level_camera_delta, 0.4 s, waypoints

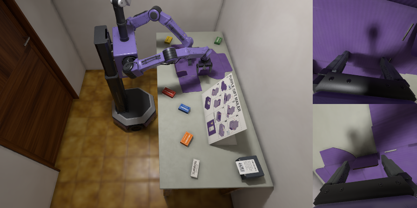R 388 1139 1049, 14 99 2, -99 14 0, 94. L 281 1176 1216, 18 98 2, -12 0 99, 94. Base. Camera 1193, -1 85 53, 100 1 0

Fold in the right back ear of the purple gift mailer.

R491499495499498502501 L502516501500499501500 B500500500
